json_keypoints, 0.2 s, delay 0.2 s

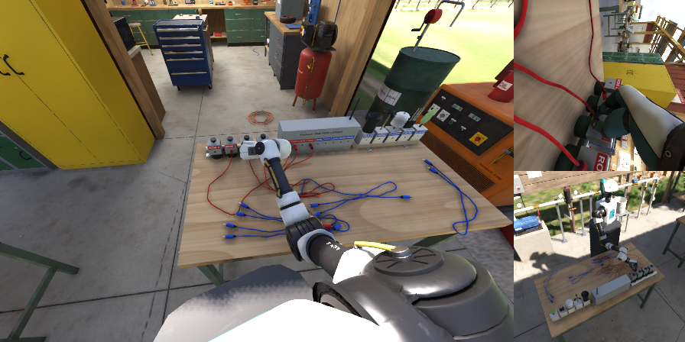R 648 -222 65, 73 -19 -66, 26 97 0, 0, tips 17 36 124, 17 53 125, 6 45 63, -10 43 56, -22 42 51. Base. Head -22 48. Camera 68 -31 635, 61 -25 -75, -37 -93 0
{"arm": {"points": [560.1, -199.0, 144.0, 645.0, -231.7, 65.1, 650.2, -212.4, 65.1], "thumb": [16.7, 36.0, 124.2], "index": [17.3, 53.1, 125.4], "middle": [6.2, 45.2, 63.0], "ring": [-9.7, 42.6, 56.2], "little": [-21.8, 41.7, 50.8]}, "base": [0.0, 0.0, 0.000], "head": [-0.383, 0.838]}

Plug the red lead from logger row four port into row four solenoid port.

{"arm": {"points": [558.9, -197.8, 142.8, 642.8, -235.4, 64.3, 650.3, -207.2, 64.3], "thumb": [15.0, 28.9, 124.1], "index": [15.4, 64.4, 125.1], "middle": [6.3, 44.0, 72.4], "ring": [-9.7, 41.6, 62.5], "little": [-20.7, 39.5, 59.3]}, "base": [0.4, -0.2, 0.000]}
